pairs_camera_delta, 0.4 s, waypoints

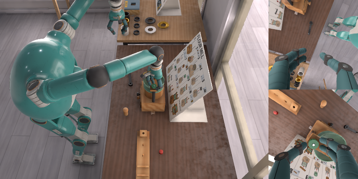R 109 -22 1260, 4 61 79, -55 -65 53, 33, tips 0 -26 145, 12 25 147, -12 24 146. L -94 -343 1383, 3 62 79, -97 22 -14, 36, tips 0 26 145, 12 -26 147, -12 -26 146. Base. Camera 1221, -3 -62 -79

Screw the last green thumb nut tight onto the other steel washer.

R: position x=+1 y=+0 z=+1 rotation rx=-2.0 ry=-32.4 rz=-41.4 grip=+1 thumb thumb_x=+0 thumb_y=+0 thumb_z=+0 index index_x=+0 index_y=+1 index_z=+0 middle middle_x=+0 middle_y=-1 middle_z=+0 | L: position x=+0 y=+0 z=+0 grip=+1 thumb thumb_x=+0 thumb_y=+0 thumb_z=+0 index index_x=+0 index_y=+0 index_z=+0 middle middle_x=+0 middle_y=+0 middle_z=+0 | base forward=+0 left=+0 turn_left=+0.0
